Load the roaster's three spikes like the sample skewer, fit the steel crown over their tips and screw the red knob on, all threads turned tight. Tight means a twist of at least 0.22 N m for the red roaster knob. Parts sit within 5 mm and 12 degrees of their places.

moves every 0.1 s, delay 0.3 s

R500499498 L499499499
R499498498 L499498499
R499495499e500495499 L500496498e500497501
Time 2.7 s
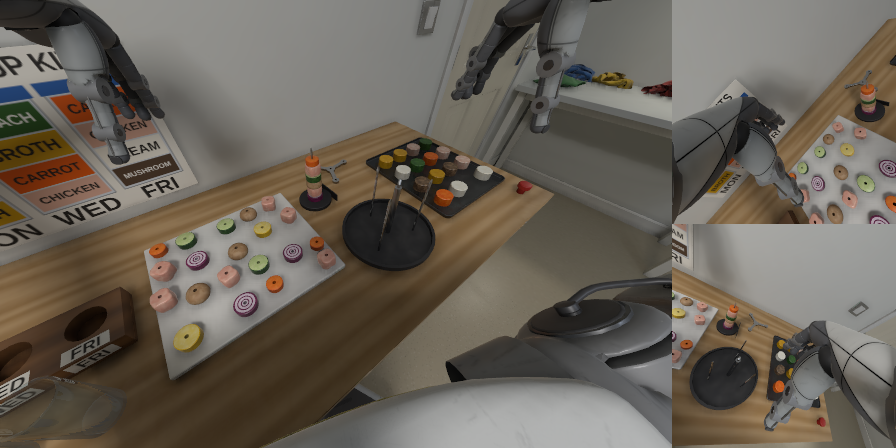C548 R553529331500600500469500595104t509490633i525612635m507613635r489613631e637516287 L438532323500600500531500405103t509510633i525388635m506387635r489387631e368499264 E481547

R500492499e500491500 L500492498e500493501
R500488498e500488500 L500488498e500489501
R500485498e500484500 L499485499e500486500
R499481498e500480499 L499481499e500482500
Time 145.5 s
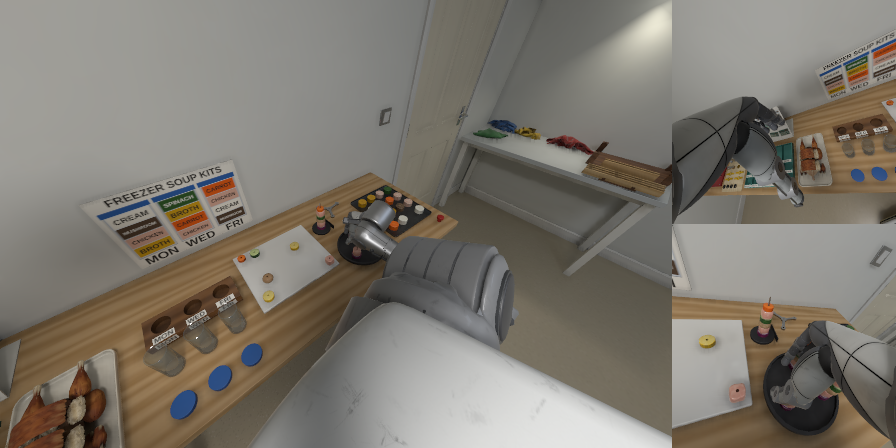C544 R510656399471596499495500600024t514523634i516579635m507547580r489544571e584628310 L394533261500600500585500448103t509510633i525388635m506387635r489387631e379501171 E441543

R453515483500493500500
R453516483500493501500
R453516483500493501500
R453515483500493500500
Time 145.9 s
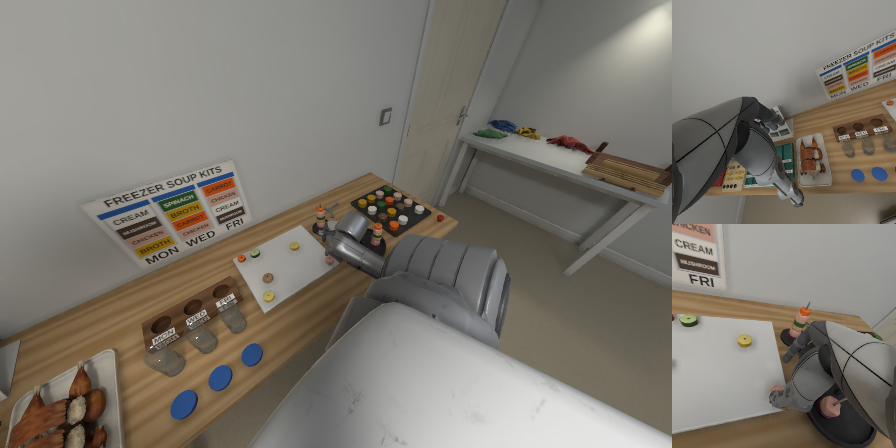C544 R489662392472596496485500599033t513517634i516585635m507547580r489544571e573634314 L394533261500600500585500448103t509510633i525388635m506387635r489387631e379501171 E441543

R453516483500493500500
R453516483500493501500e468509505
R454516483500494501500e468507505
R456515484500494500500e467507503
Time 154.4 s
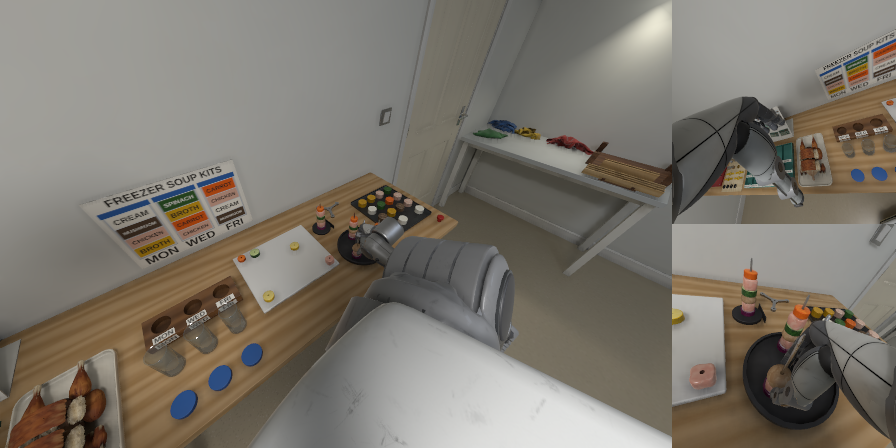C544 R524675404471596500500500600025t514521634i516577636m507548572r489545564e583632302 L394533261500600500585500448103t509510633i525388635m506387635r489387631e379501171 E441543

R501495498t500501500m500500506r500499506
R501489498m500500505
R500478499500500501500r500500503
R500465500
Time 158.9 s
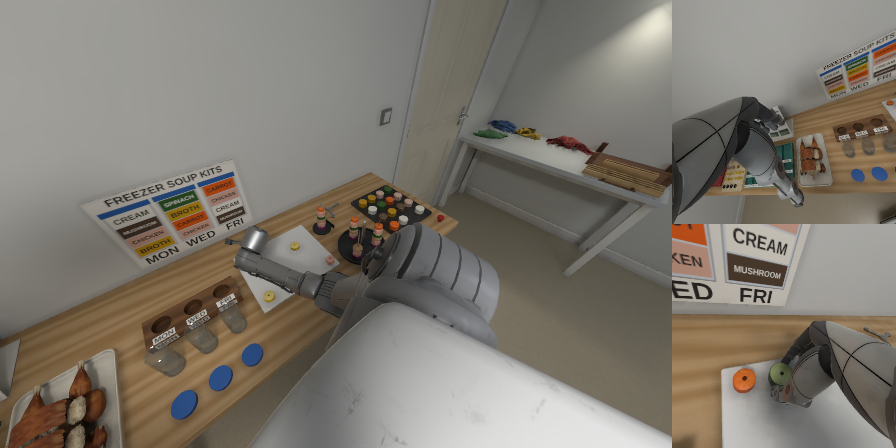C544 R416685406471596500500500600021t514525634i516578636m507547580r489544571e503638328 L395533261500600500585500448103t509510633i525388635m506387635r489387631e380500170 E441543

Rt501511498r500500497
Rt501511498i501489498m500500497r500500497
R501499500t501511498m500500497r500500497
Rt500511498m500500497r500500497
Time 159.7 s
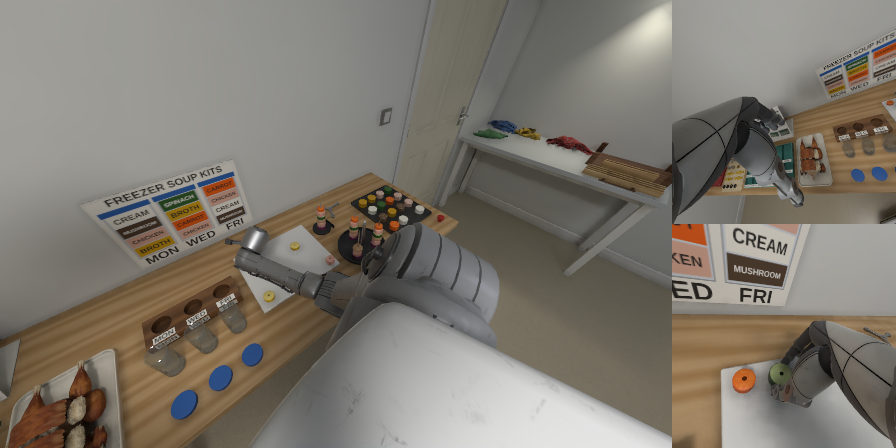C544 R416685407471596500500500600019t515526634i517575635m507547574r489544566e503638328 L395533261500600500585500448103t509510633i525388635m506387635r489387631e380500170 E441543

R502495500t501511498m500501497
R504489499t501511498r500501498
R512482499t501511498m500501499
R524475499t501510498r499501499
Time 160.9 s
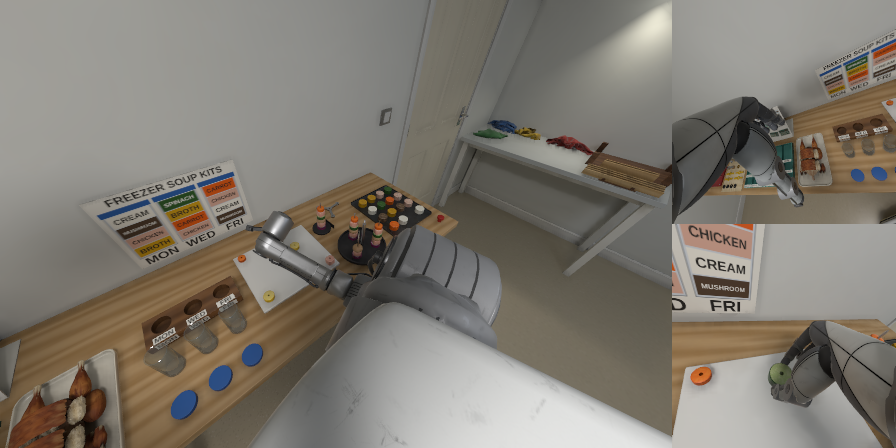C544 R441667406470595500500500600020t515526634i516576635m507549568r488546560e524641327 L395533261500600500585500448103t509510633i525388635m506387635r489387631e380500170 E441543

R551482498t501510498
R552483498t501510498
R552483499t501510498
R551484499t501510498e540490494
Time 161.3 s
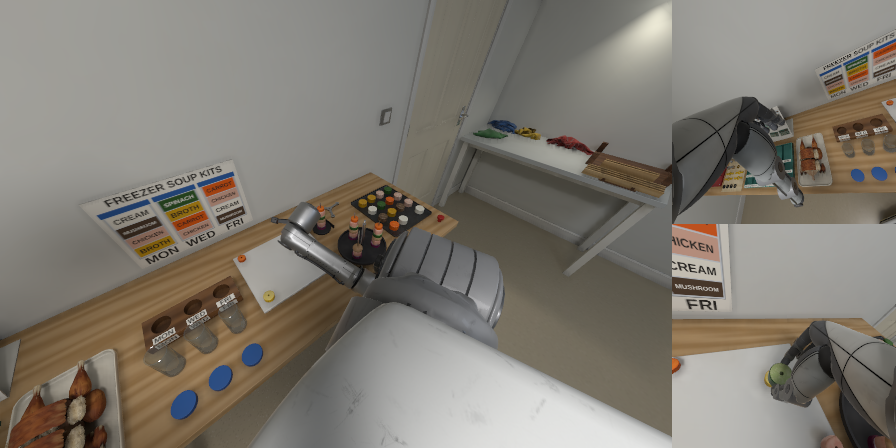C544 R462659405470595500500500600020t515526634i517576635m507549568r488546560e541641326 L394533261500600500585500448103t509510633i525388635m506387635r489387631e379500170 E441543

R551485498t501510498e541488493
R552487498t501510498
R553488498t501510498
R553489498t501510498
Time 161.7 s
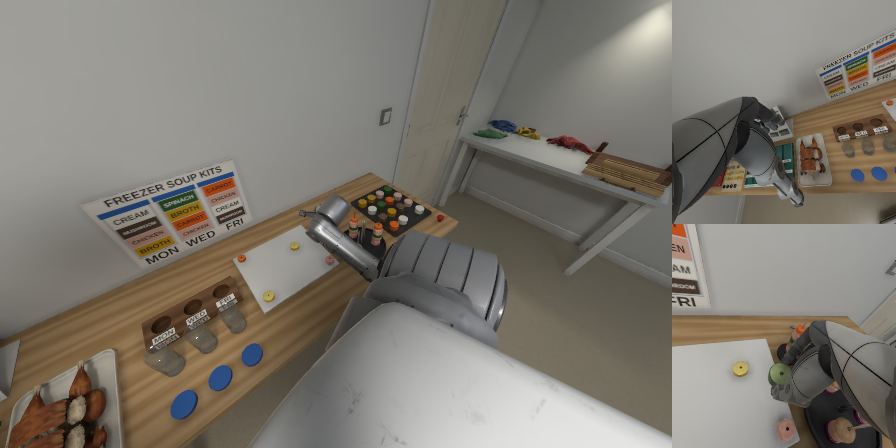C544 R484652405470595500500500600020t515526634i517576635m507549568r488546560e558638322 L394533261500600500585500448103t509510633i525388635m506387635r489387631e379500171 E441543

R551491498t501510498
R548493498t501510498
R540496499t501510498
R527499499t501510498
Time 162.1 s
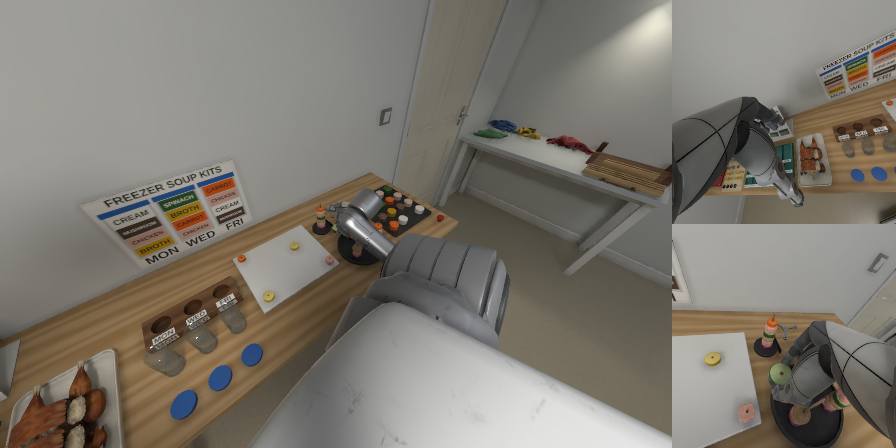C544 R506647404470595500500500600020t515526634i517576635m507549568r488546560e575632316 L394533261500600500585500448103t509510633i525388635m506387635r489387631e379501171 E441543

R515500499t501510498
R506500498t501510498
Rt501510498
Rt501510498
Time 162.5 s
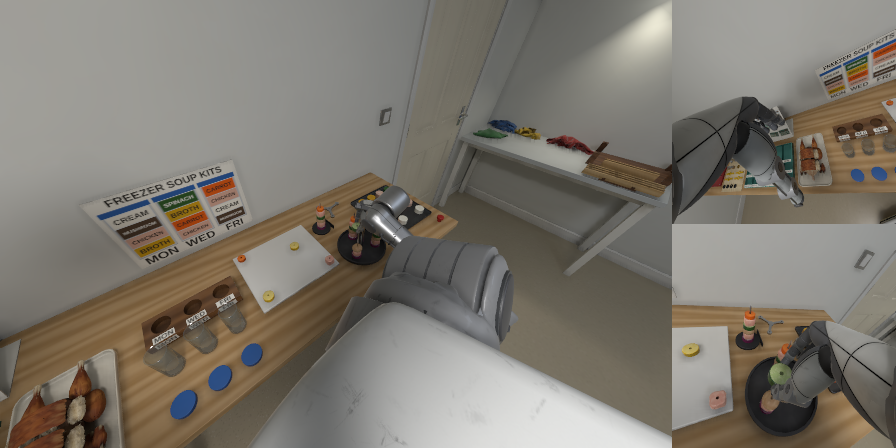C544 R523646404470596500500500600020t515526634i517576635m507549568r488546560e585627310 L394533261500600500585500448103t509510633i525388635m506387635r489387631e379501171 E441543

Rt501510498
Rt501510498
R500499499t501510498
R500502499t501510498
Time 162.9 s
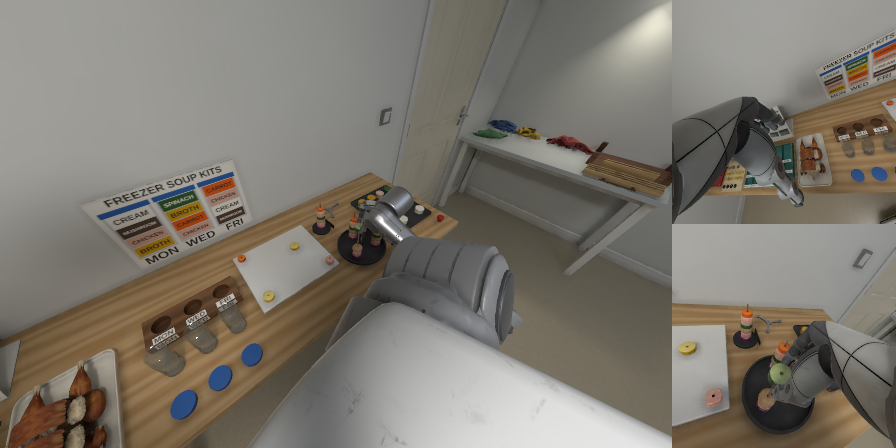C544 R525646404471596500500500600020t515526634i517576635m507549568r488546560e587627309 L394533261500600500585500448103t509510633i525388635m506387635r489387631e379501171 E441543

R499504498t501510498
R499506498t501510498
R500507498t501510498
R501511498t501510498
R501515498t501510498
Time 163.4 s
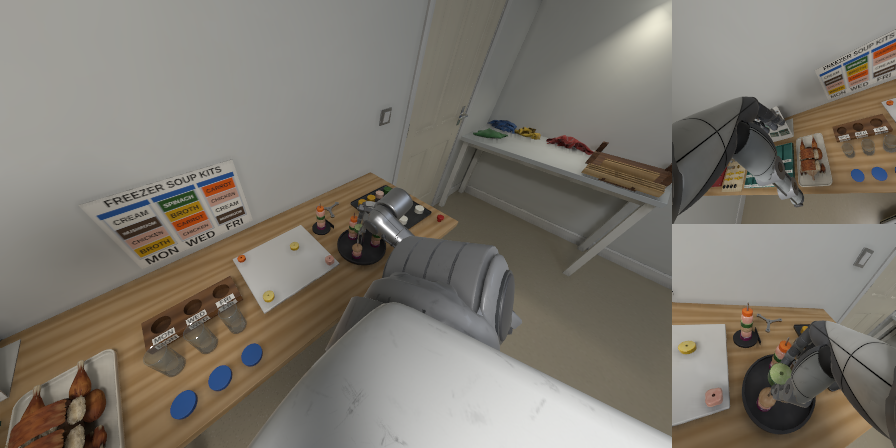C544 R524647404471596500500500600020t515526634i517576635m507549568r488546560e586627308 L394533261500600500585500448103t509510633i525388635m506387635r489387631e379501171 E441543

R501523499t501510498
R500530499t501510498
R500532499t501510498
R500530499t501508498i501492498
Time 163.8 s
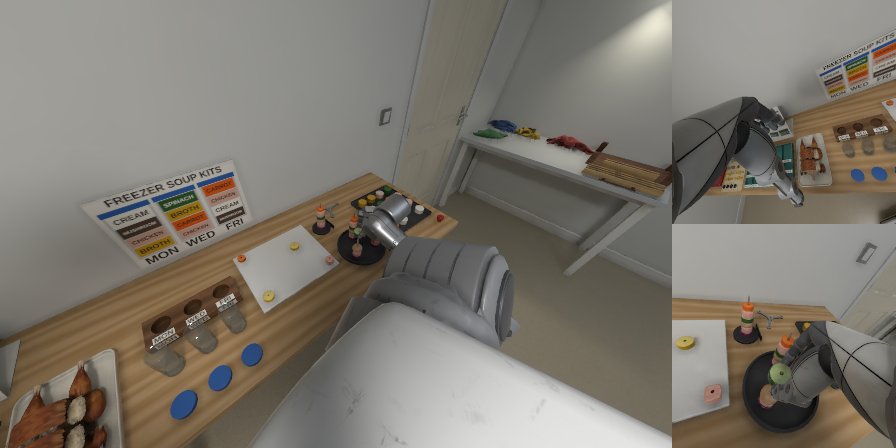C544 R524653404471596500500500600020t515526634i517576635m507549568r488546560e585629306 L394533261500600500585500448103t509510633i525388635m506387635r489387631e379501171 E441543

R500522498t500503500i500497500
R500513498t500499500i500501500
hold
R501500499t500499500i500501500
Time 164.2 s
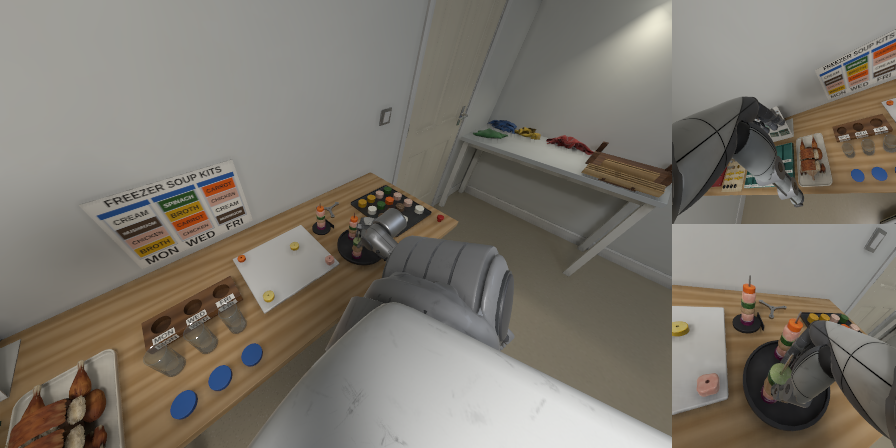C544 R524667404471596500500501600020t515526634i517576635m507549568r488546560e581633302 L394533261500600500585500448103t509510633i525388635m506387635r489387631e379501171 E441543

hold
Rt499497500i500503500
R500499499t499495500i500505500m500499503r500499503
Ri500504500m500499506r500499506
Rt500498500i500502500m500500506r500499507
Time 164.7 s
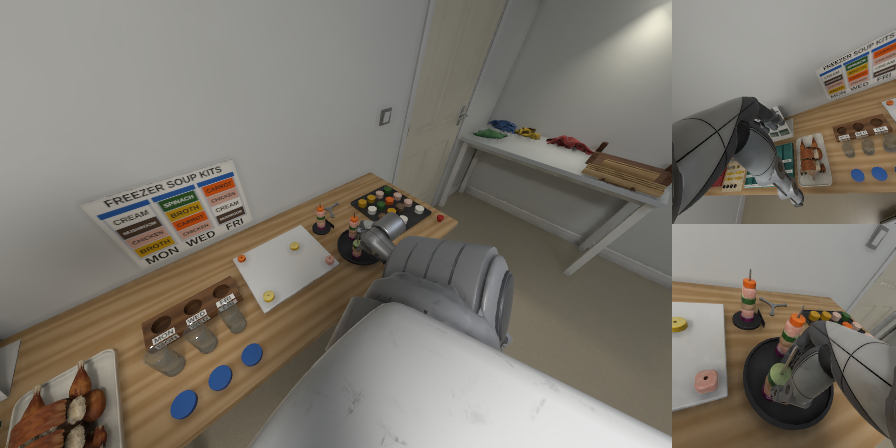C544 R524670404471596500500500600023t514524634i516578636m507549568r488546560e580634301 L394533261500600500585500448103t509510633i525388635m506387635r489387631e379501171 E441543

Rm499500507r501499506
R501496498t500501500i500499500m499499506r501499505
R501490499m500499505r501499504
R500479499m500500502
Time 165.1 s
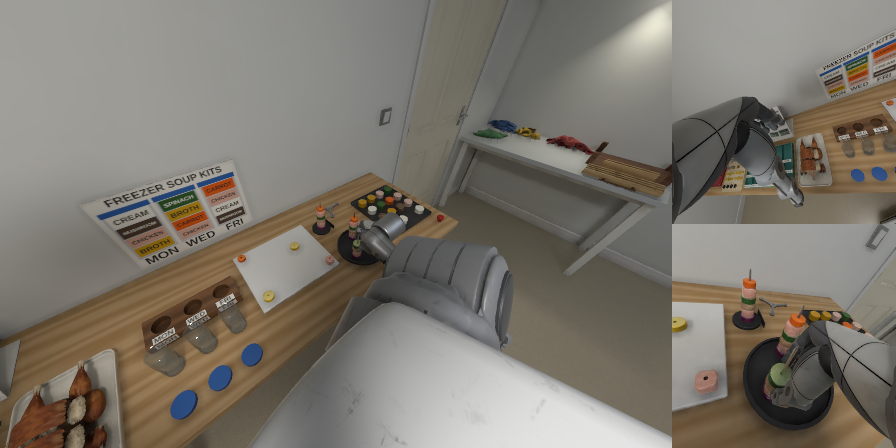C544 R524670404471596500500500600029t513520634i516582636m507548573r488545565e580634301 L394533261500600500585500448103t509510633i525388635m506387635r489387631e379501171 E441543

R500466499m500500501e511490511
R498461498500499500500m500500501
R494463496500497500500
R488474495500493500500
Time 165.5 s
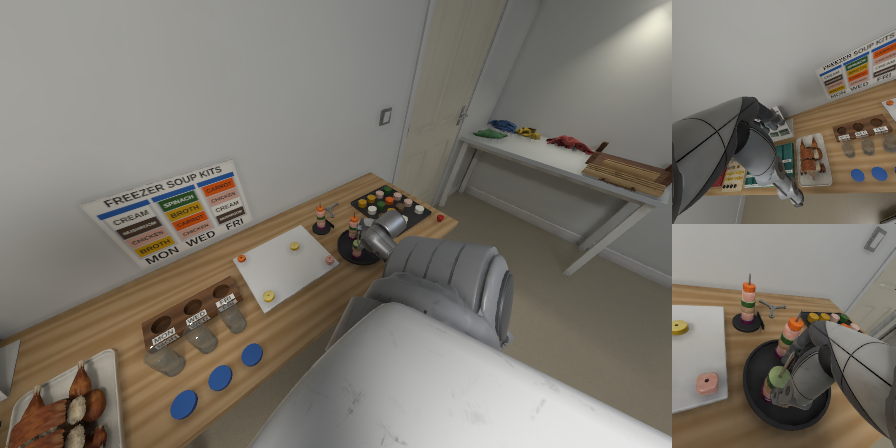C544 R524665404471596500500500600028t514520634i516581636m507547579r490544571e581633302 L394533261500600500585500448103t509510633i525388635m506387635r489387631e379501171 E441543

R482488494500490500500
R477503492500488500500
R474513491500485500500
R473521491500483501500
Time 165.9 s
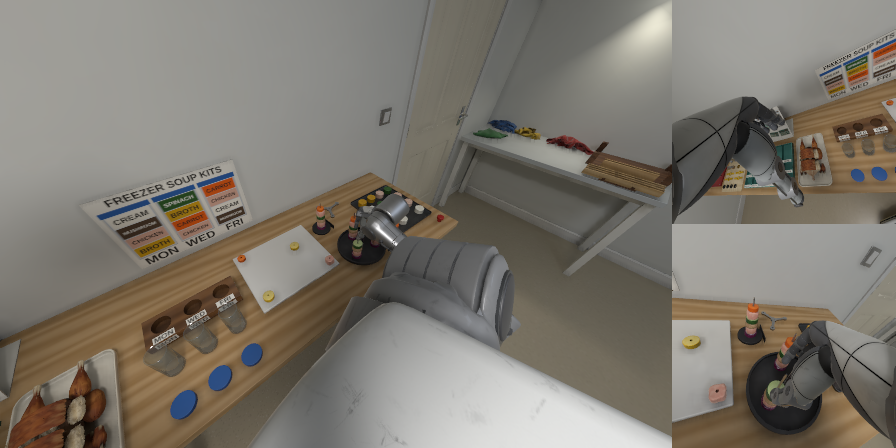C544 R521651403471596499495500600028t514521634i516581636m507547580r490544571e585628308 L394533261500600500585500448103t509510633i525388635m506387635r489387631e379501171 E441543

R474525492500482501500
R476526492500482500500
R478528493500482500500
R480529493500483501500
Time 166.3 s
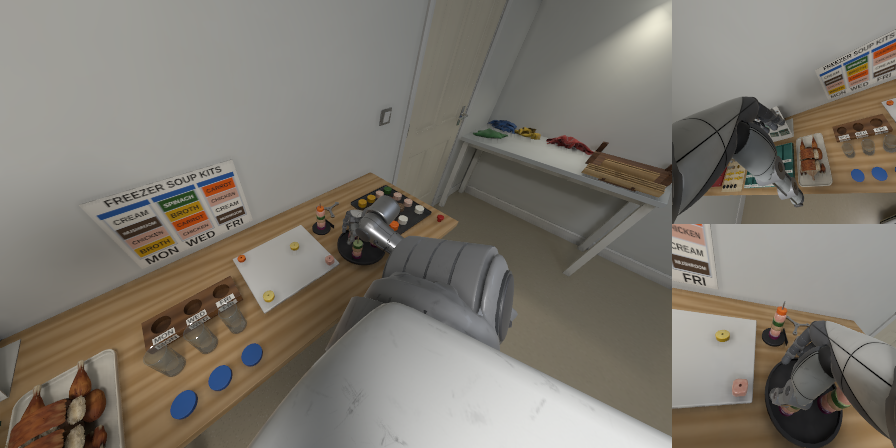C544 R510656400472596492474500597028t514521634i516581636m507547580r490544571e585627311 L394533261500600500585500448103t509510633i525388635m506387635r489387631e379501171 E441543

R482530494501485501500
R485526495501489501500
R490518496500494500500
R496510497
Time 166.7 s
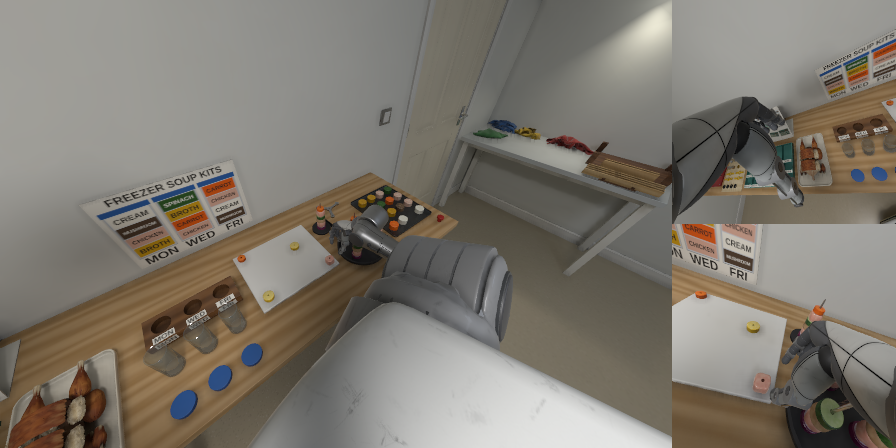C544 R501669397475596485450500586028t514521634i516581636m507547580r490544571e584626316 L394533261500600500585500448103t509510633i525388635m506387635r489387631e379501171 E441543

R499504497
R500500498
hold
hold
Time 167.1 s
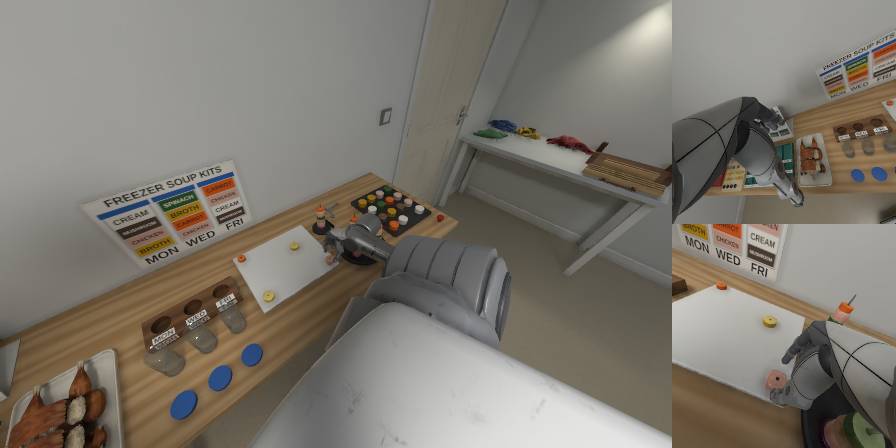C544 R496677395477596483441500580028t514521634i516581636m507547580r490544571e582627318 L394533261500600500585500448103t509510633i525388635m506387635r489387631e379501170 E441543

R500505499
R500511498t500502500i500498500
R500514498t501506500i500494500
R500513498t502509500i500491500
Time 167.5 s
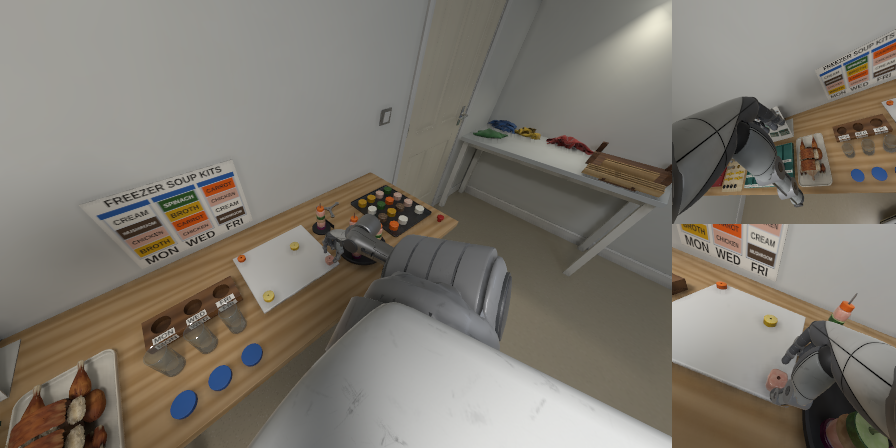C544 R496678395477596483441500581028t514521634i516581636m507547580r490544571e581627318 L394533261500600500585500448103t509510633i525388635m506387635r489387631e379501171 E441543

R500507498t501505500i500494500
R501502499t501504500i500494500
Rt500501499i500497499
Rt500506498i500493498m500500499r500500499
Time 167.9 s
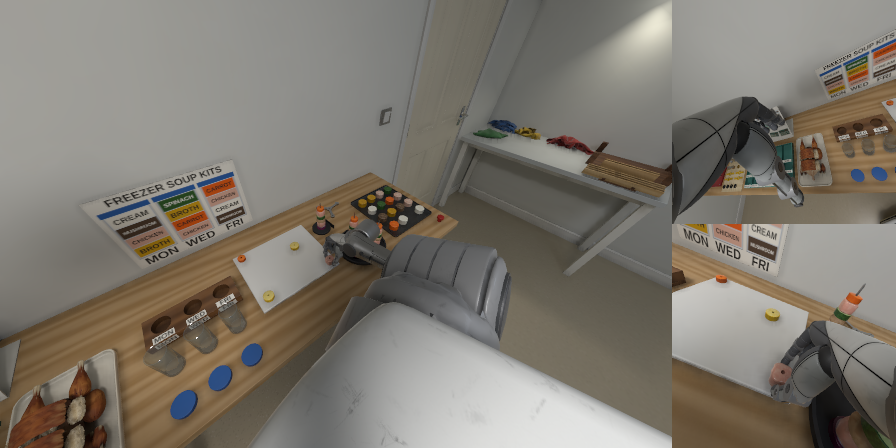C544 R495684395476596483441500581018t515527634i516575636m507547580r490544571e580629317 L394533261500600500585500448103t509510633i525388635m506387635r489387631e379501171 E441543

Rt501511497i501490497m500500496r500500497
Rt501512497i502489497
R500498499t501511498m500500497r500500497
R501492499t500511498i501490498m500500497r500500497
R502483499500501500500t501510498m500500497r500500497
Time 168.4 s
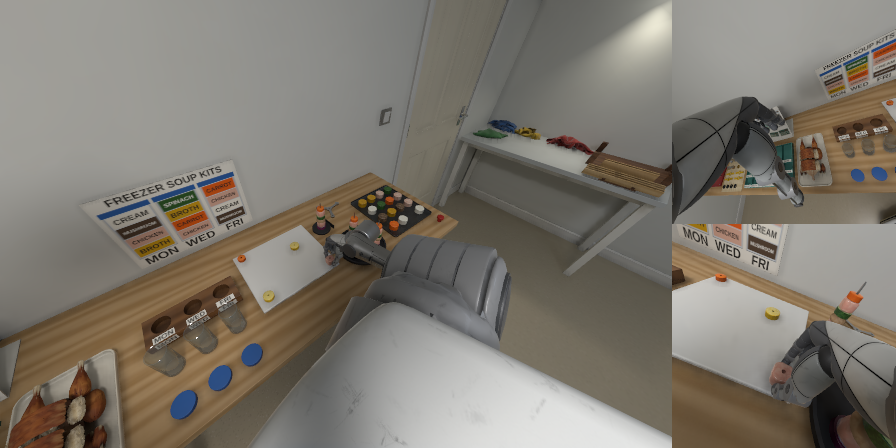C544 R496684395477596483441500581016t515528634i516572635m507547579r490544570e580629317 L394533261500600500585500448103t509510633i525388635m506387635r489387631e379501171 E441543

R506472500500505500500t501510498m500500497r500500497
R510462501500510501500t500510498m500500497r500500497
R514458502500515501500t500510498m500500497r500501497
R518458503500517500500t500510498m500500497r500501497
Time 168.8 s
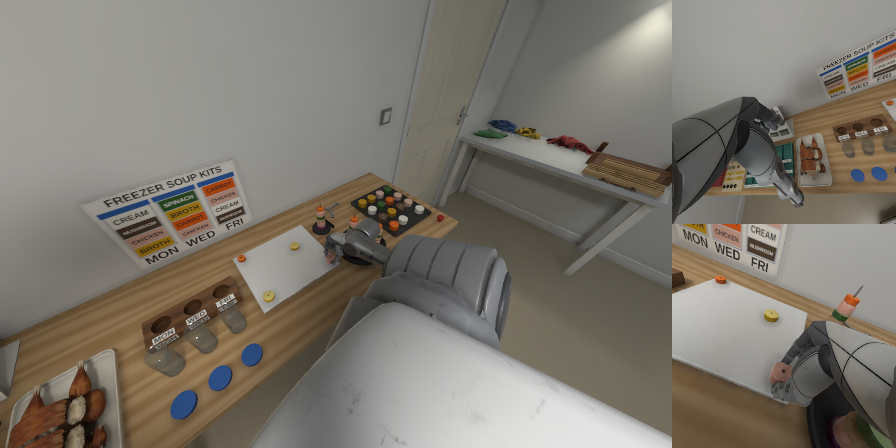C544 R496681395477596483441500581015t515529634i517572635m507547574r490544566e581628317 L394533261500600500585500448103t509510633i525388635m506387635r489387631e379501171 E441543

R521459505500518500500t500510497m500500497
R523460506500519500500t500510497m500501497r499501498
R526463506500519500500t500510497
R528465507500519500500t500510498m500501499r499502499
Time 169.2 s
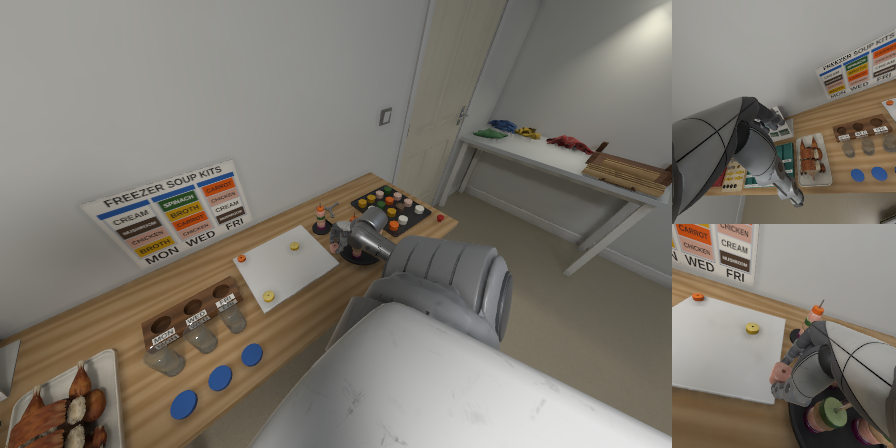C544 R502665397473596488458500591015t515529634i516572635m507547571r490545562e583628313 L394533261500600500585500448103t509510633i525388635m506387635r489387631e379501171 E441543

R531472509500517499500t500510498
R533481509500515499500t500510498r500501500
R527492507500509500500t500510498
R518501504500504500500t500510498
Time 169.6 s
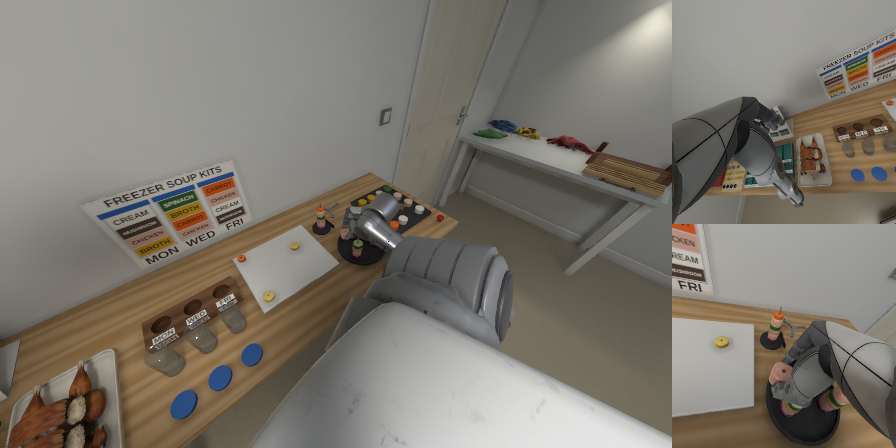C544 R512649400470595496486499599015t515529633i516572635m507548568r489546560e585627311 L394533261500600500585500448103t509510633i525388635m506387635r489387631e379501171 E441543

R509503502t500510498
Rt500510498
Rt500510498
Rt500510498
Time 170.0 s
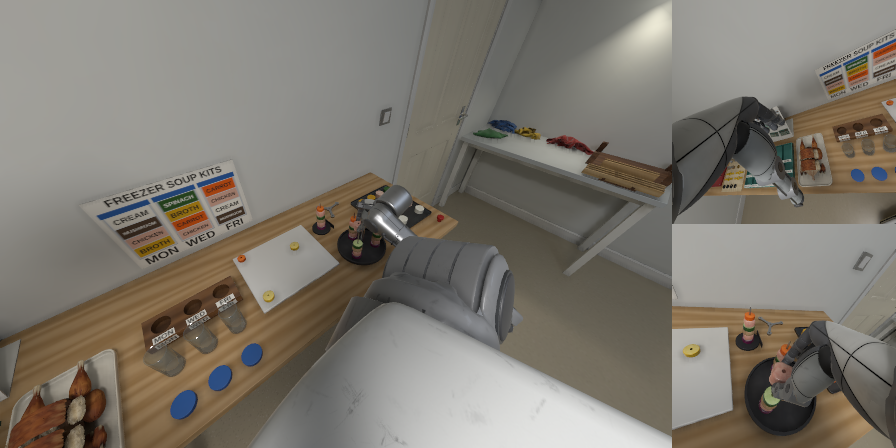C544 R523645404470595500500500600016t515529634i516572635m507548568r489547560e587626309 L394533261500600500585500448103t509510633i525388635m506387635r489387631e379501171 E441543

Rt500510497
Rt500510497
Rt500510497
R500499498t500510498
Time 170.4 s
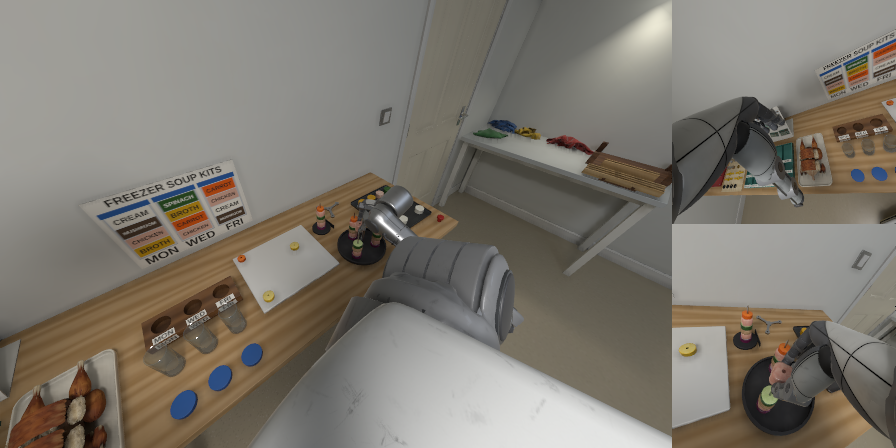C544 R524645404470596500500500600016t515529634i516572635m507548568r489547560e587626309 L394533261500600500585500448103t509510633i525388635m506387635r489387631e379501171 E441543

Rt500510498
Rt500510498
Rt500510498
Rt500510498
R501500498t499510498
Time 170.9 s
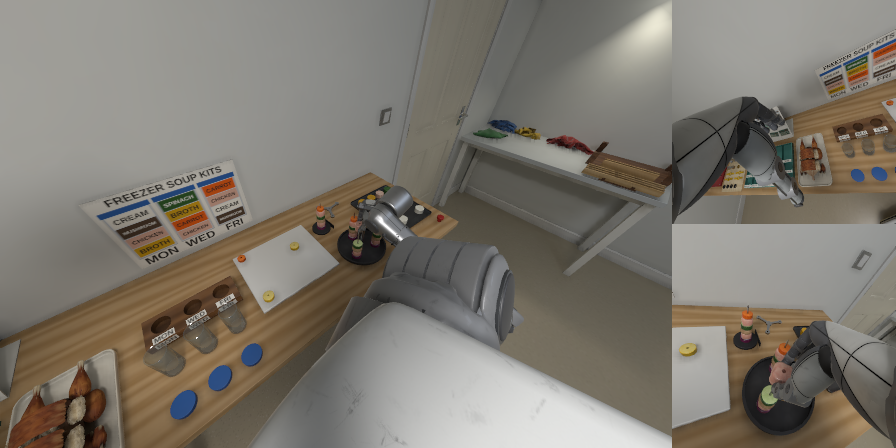C544 R524645404470596500500500600016t515529634i516572635m507548568r489547560e587626309 L394533261500600500585500448103t509510633i525388635m506387635r489387631e379501171 E441543

R500503497t499510498
R500506498t499510498
R500508498t499510497
R500511499t499510497
R501517499t499510497
R501525499t499510498i502489497
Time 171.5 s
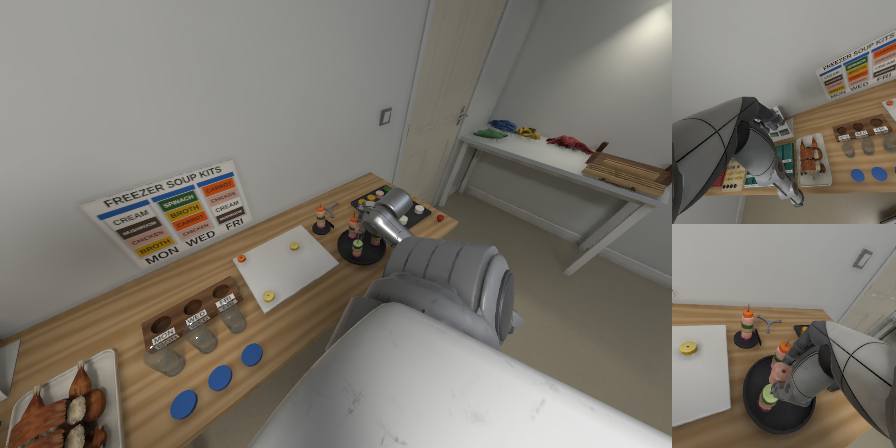C544 R524647403470596500500500600016t515529634i516572635m507548568r489547560e586627308 L394533261500600500585500448103t509510633i525388635m506387635r489387631e379501171 E441543

R500531498t499510498
R500529498500500500500t500505499i501495499
R500521498t500501500i499501500
R501511498t500499500
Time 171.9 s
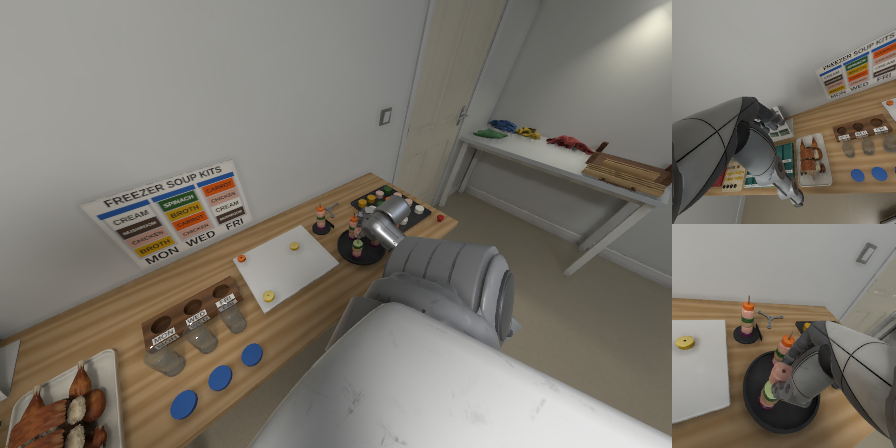C544 R524655404470596500500500600016t515529633i516572635m507548568r489547560e585630305 L394533261500600500585500448103t509510633i525388635m506387635r489387631e379501171 E441543

R501503499i500501500
R501500499t500499500
Ri500501500
Rt500497500i500503500
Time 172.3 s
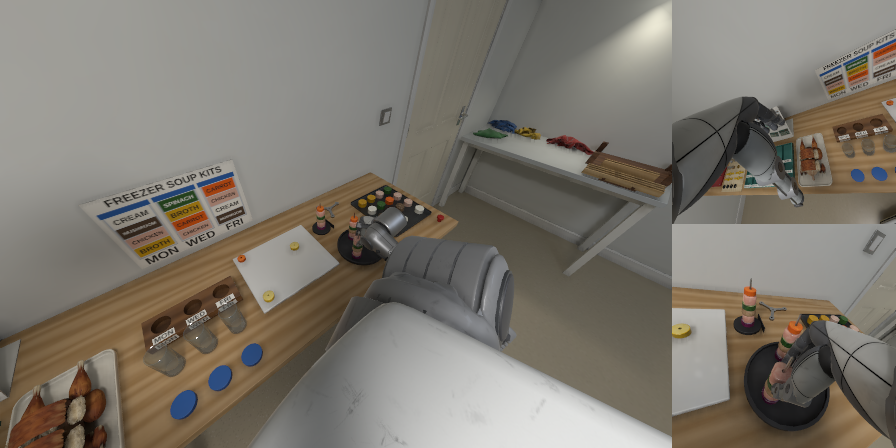C544 R524665403470596500500500600018t515527634i516574635m507548568r489547560e582632302 L394533261500600500585500448103t509510633i525388635m506387635r489387631e379501171 E441543

hold
Rt500498500m500500501r500499501
Ri500501500m500499506r500498505
R500495499i500501500r501497507
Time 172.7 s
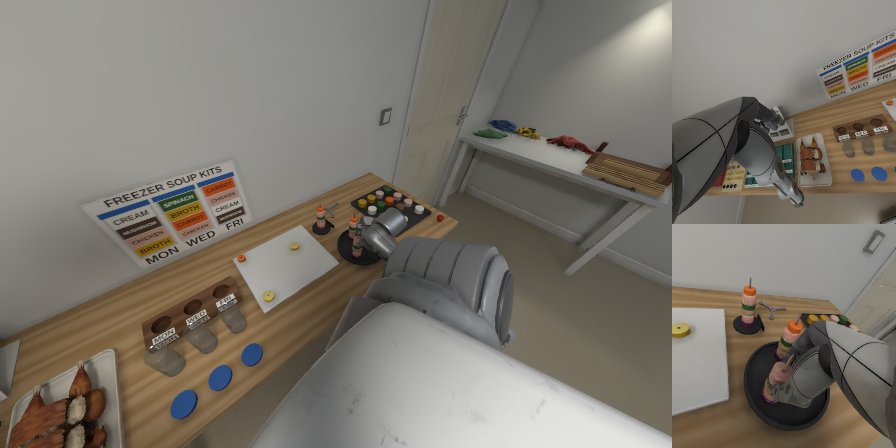C544 R524665404470596500500500600020t515526634i516575635m507548568r489547560e582632302 L394533261500600500585500448103t509510633i525388635m506387635r489387631e379501171 E441543

R500489499m500500506r501497507
R500479498m500500506r500499506
R498469498m500500506
R490468498m500500502r500500503
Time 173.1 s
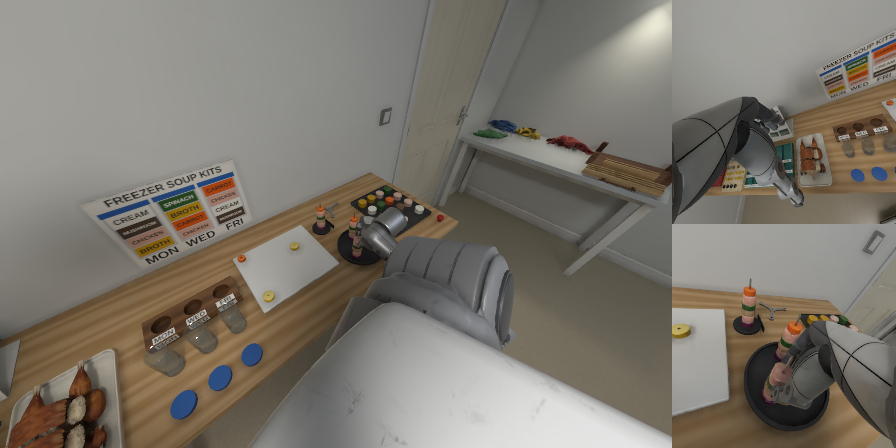C544 R524664404470596500500500600022t514524634i516578635m507547573r489544566e582632302 L394533261500600500585500448103t509510633i525388635m506387635r489387631e379501171 E441543

R478478498m500500502
R465492497r500500501
R455505497
R450512497t499497500i500502500
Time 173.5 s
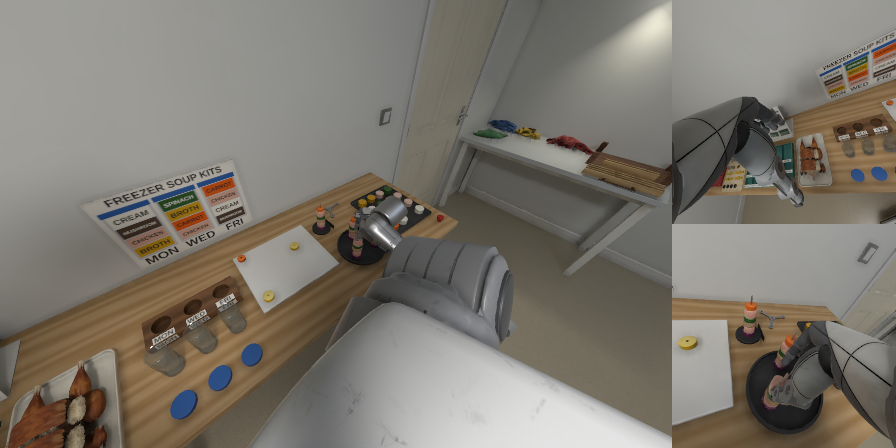C544 R521653403470596500500500600023t514524634i516578635m507547578r489543571e583630306 L394533261500600500585500448103t509510633i525388635m506387635r489387631e379501171 E441543

R450515496
R450516496i500502500
R451517496
R451517495
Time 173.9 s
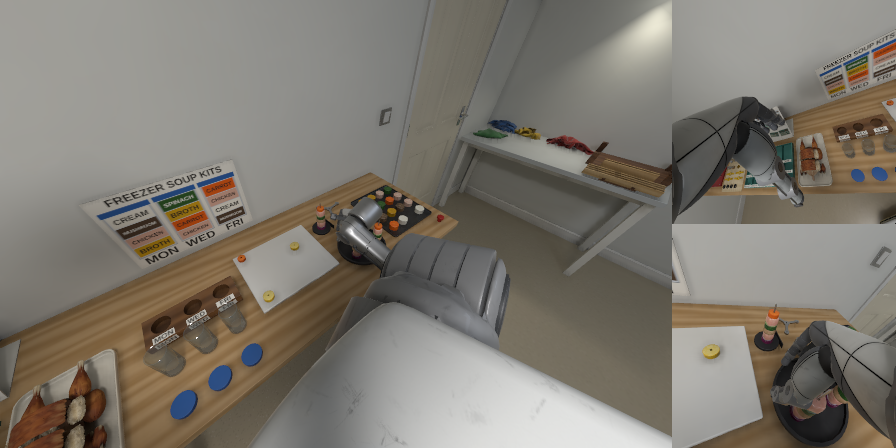C544 R501655403471596500500500600024t514523634i516579635m507547580r489543572e572636312 L394533261500600500585500448103t509510633i525388635m506387635r489387631e379501171 E441543

R450516496
R450515496
R450515496e461506507
R450514496e462504507
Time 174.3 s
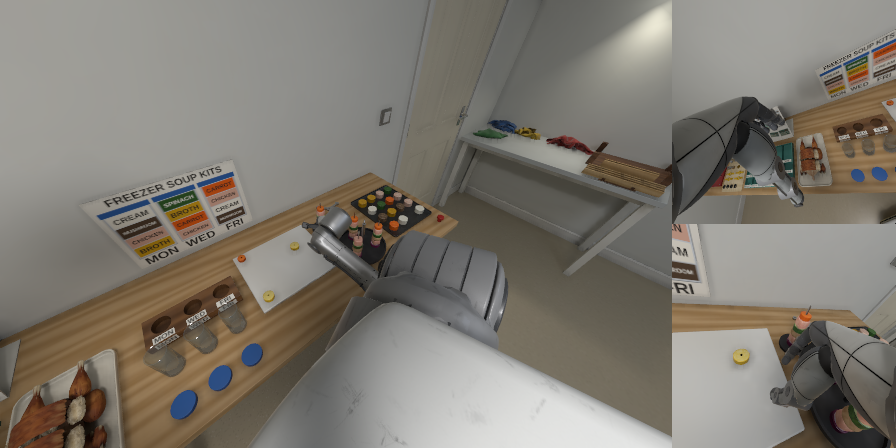C544 R480663402471596500500500600027t514521634i516580635m507547580r489543572e555642315 L394533261500600500585500448103t509510633i525388635m506387635r489387631e379500171 E441543

R451513496
R450512496
R449512496
R450511497
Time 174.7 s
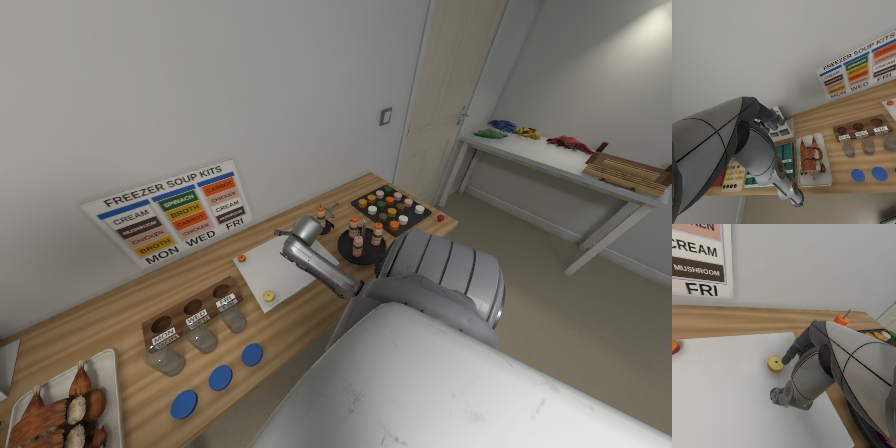C544 R458670401471596500500500600027t514521634i516581635m507547580r489543572e539645317 L394533261500600500585500448103t509510633i525388635m506387635r489387631e380500171 E441543

R450510497
R449510496
R449509496e458489507
R451508496
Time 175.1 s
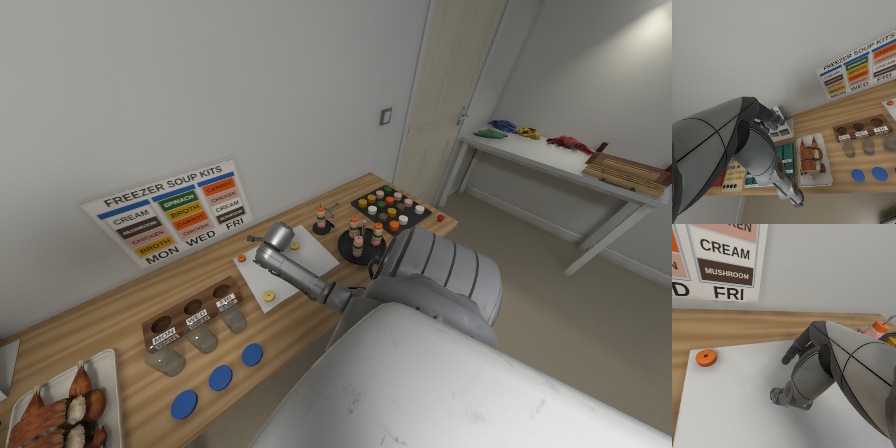C544 R436675400471596500500500600027t514521634i516581635m507547580r489543572e521645319 L394533261500600500585500448103t509510633i525388635m506387635r489387631e380500171 E441543

R454506498
R463504497e468487508
R475502498e482489512
R488501499e492492511
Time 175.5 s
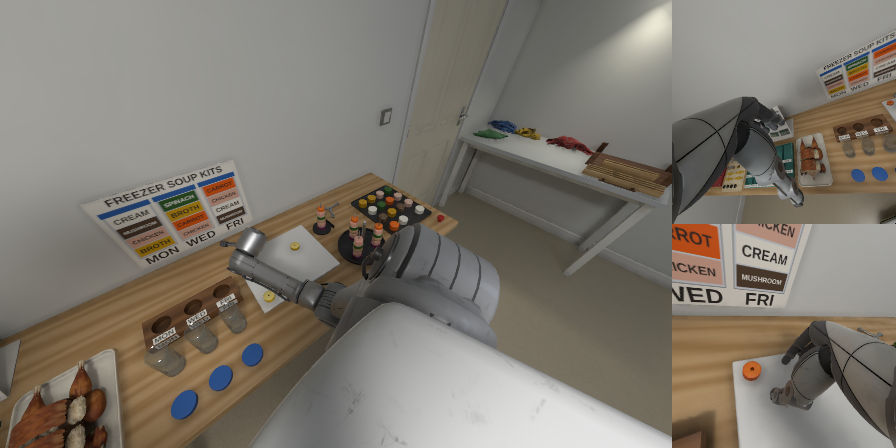C544 R414680399471596500500500600027t514521634i516581635m507547580r489543572e503641321 L395534261500600500585500448103t509510633i525388635m506387635r489387631e380500171 E441543

hold
R501499500
R501499500
hold
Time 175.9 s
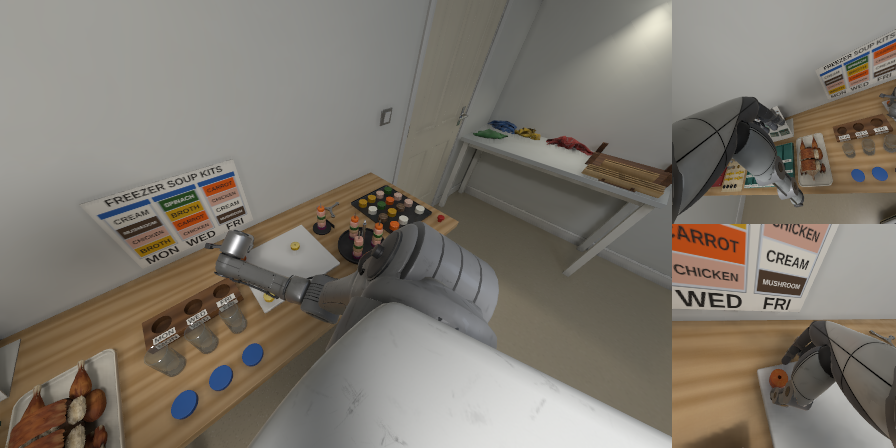C544 R404681399471596500500500600027t514521634i516581635m507547580r489543572e495637325 L395534261500600500585500448103t509510633i525388635m506387635r489387631e380500170 E441543

R501501500
R502505500
R503507500t501503500i500496500
R502508499t501507500i500493500
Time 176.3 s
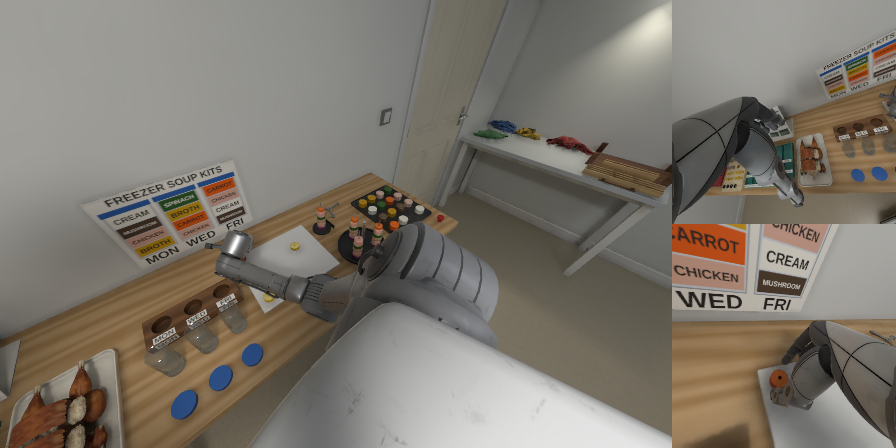C544 R404681399471596500500500600027t514521634i516581635m507547580r489543572e494636325 L395534261500600500585500448103t509510633i525388635m506387635r489387631e380500170 E441543

R501507499t502510500i500490500
Rt500504499i500496499r500500499
Rt500498500i500499500r501500500
R501499500t500501500i501496499
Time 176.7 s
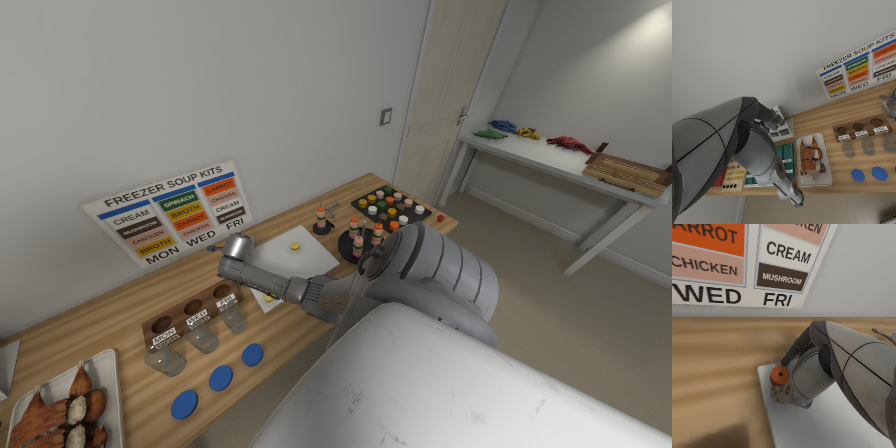C544 R405685399471596500500500600020t514525634i516576636m507547580r489543572e494637325 L395534261500600500585500448103t509510633i525388635m506387635r489387631e380500170 E441543

Rt500506499i501492498m500500498r500500498
Rt501512498i501488497m500500496r499500497
Rt501511498
Rt501511498m500500497r500500497
